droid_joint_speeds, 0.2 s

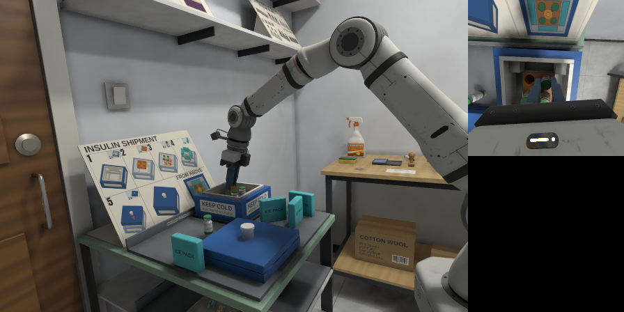R joints 23 32 86 5 48 161, 656 -241 91, 24 -3 -97, -12 -99 0, 19. Torso joints 401. Camera 331 578 333, 35 -92 -17, -94 -34 -7

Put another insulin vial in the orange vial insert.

[0.00, 0.03, 0.02, 0.00, -0.05, 0.00, 1.00, 0.000]
